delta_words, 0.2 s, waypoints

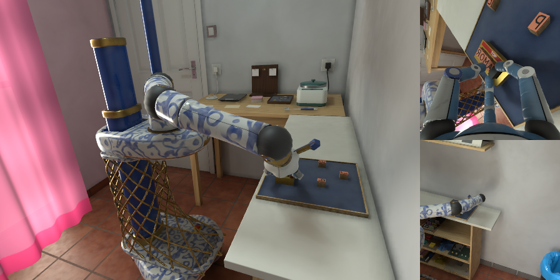R 194 367 651, 31 64 70, -24 77 -59, 21, tips 0 -17 145, 18 9 146, -17 8 146. Base. Camera 418, -3 37 93, 100 8 0

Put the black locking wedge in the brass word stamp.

R down 2 close 15t500500500i497499499m503500499 B500500500
